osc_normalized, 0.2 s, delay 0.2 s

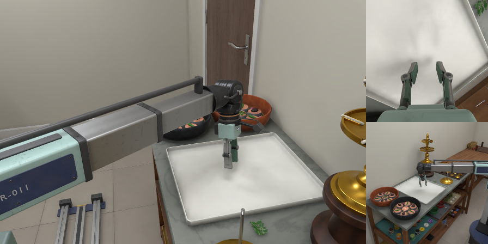R 414 -683 65, -23 0 -97, -75 64 17, 44. Base. Camera -326 -384 647, 86 -17 -48, -21 -98 -3

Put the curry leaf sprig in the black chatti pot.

[-0.295, 0.001, -0.001, -0.117, 0.113, -0.307, 0.08, 0.000, 0.000, 0.000]
